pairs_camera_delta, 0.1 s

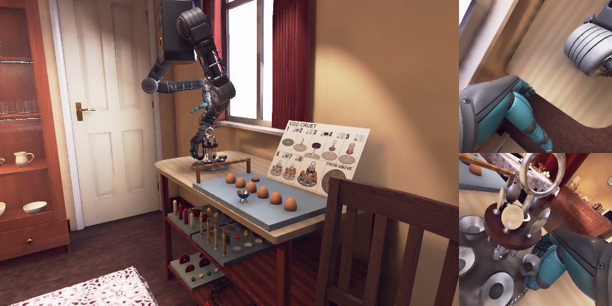R -166 13 1757, 2 98 21, -58 18 -80, 53, tips 15 13 125, 24 81 126, 6 80 125, -10 41 60. L -188 -220 1954, -69 72 6, -71 -64 -29, 96, tips 15 12 123, 21 -106 124, 4 -106 125, -13 -107 122. Base. Camera 436, -1 -98 -21

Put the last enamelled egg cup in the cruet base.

R: position x=+0 y=+0 z=+0 grip=+4 thumb thumb_x=+0 thumb_y=-2 thumb_z=+0 index index_x=+0 index_y=+2 index_z=+0 middle middle_x=+0 middle_y=+2 middle_z=+0 ring ring_x=+0 ring_y=-1 ring_z=+4 | L: thumb thumb_x=+0 thumb_y=+0 thumb_z=+0 index index_x=+0 index_y=+0 index_z=+0 middle middle_x=+0 middle_y=+0 middle_z=+0 ring ring_x=+0 ring_y=+0 ring_z=+0 | base forward=+0 left=+0 turn_left=+0.0
